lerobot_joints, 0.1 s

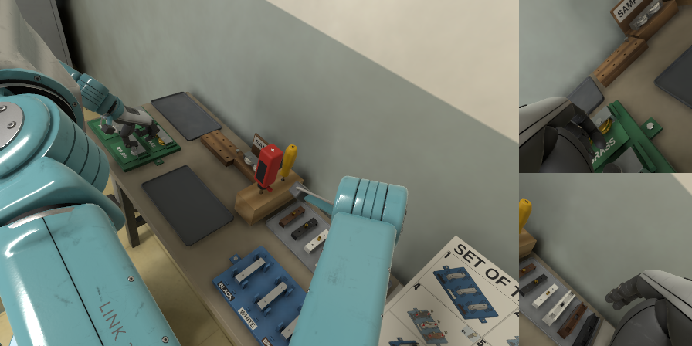R joints 118 101 -113 124 69 -58 29, 405 -441 263, 0 0 -100, 100 0 0, 96, tips 15 -12 123, 21 106 124, 4 106 125. L joints 24 52 -68 128 -2 -74 77, 343 191 40, 0 0 -100, -100 0 0, 12, tips 18 -28 106, 18 -66 108, 6 -43 74. Torso joints 338. Base. Camera 42 -502 706, 56 44 -71, 73 -66 17
{"right_j1.pos": 118.3, "right_j2.pos": 100.5, "right_j3.pos": -113.5, "right_j4.pos": 123.6, "right_j5.pos": 69.0, "right_j6.pos": -57.6, "right_j7.pos": 28.6, "right_grip.pos": 100, "right_thumb_x.pos": 15.0, "right_thumb_y.pos": -12.0, "right_thumb_z.pos": 123.1, "right_index_x.pos": 21.2, "right_index_y.pos": 105.6, "right_index_z.pos": 124.3, "right_middle_x.pos": 4.0, "right_middle_y.pos": 106.3, "right_middle_z.pos": 125.3, "left_j1.pos": 23.7, "left_j2.pos": 51.8, "left_j3.pos": -68.1, "left_j4.pos": 128.5, "left_j5.pos": -1.7, "left_j6.pos": -74.0, "left_j7.pos": 77.4, "left_grip.pos": 12, "left_thumb_x.pos": 17.7, "left_thumb_y.pos": -27.6, "left_thumb_z.pos": 105.8, "left_index_x.pos": 17.5, "left_index_y.pos": -65.8, "left_index_z.pos": 107.7, "left_middle_x.pos": 6.3, "left_middle_y.pos": -43.0, "left_middle_z.pos": 74.2, "t1.pos": 337.6, "forward.pos": 0.0, "left.pos": 0.0, "turn_left.pos": 0.0}

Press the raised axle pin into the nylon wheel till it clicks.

{"right_j1.pos": 118.4, "right_j2.pos": 100.4, "right_j3.pos": -113.5, "right_j4.pos": 123.5, "right_j5.pos": 69.1, "right_j6.pos": -57.6, "right_j7.pos": 28.6, "right_grip.pos": 100, "right_thumb_x.pos": 15.0, "right_thumb_y.pos": -12.0, "right_thumb_z.pos": 123.1, "right_index_x.pos": 21.2, "right_index_y.pos": 105.6, "right_index_z.pos": 124.3, "right_middle_x.pos": 4.0, "right_middle_y.pos": 106.3, "right_middle_z.pos": 125.3, "left_j1.pos": 23.3, "left_j2.pos": 51.0, "left_j3.pos": -69.3, "left_j4.pos": 125.4, "left_j5.pos": -3.3, "left_j6.pos": -71.6, "left_j7.pos": 78.4, "left_grip.pos": 13, "left_thumb_x.pos": 17.0, "left_thumb_y.pos": -27.4, "left_thumb_z.pos": 106.0, "left_index_x.pos": 17.7, "left_index_y.pos": -66.3, "left_index_z.pos": 107.7, "left_middle_x.pos": 6.3, "left_middle_y.pos": -43.1, "left_middle_z.pos": 74.3, "t1.pos": 337.4, "forward.pos": 0.0, "left.pos": 0.0, "turn_left.pos": 0.0}
